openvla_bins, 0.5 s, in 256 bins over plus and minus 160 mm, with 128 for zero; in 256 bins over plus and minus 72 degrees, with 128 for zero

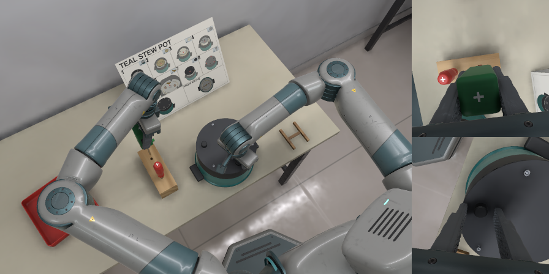R 116 83 1147, 13 30 95, -73 -62 30, 44. L -206 7 1071, -18 51 84, -51 -78 36, 42. Base. Camera 1227, 0 -42 -91

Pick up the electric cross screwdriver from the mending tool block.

128 124 118 128 128 128 87 148 124 119 128 140 153 63 128 128 128
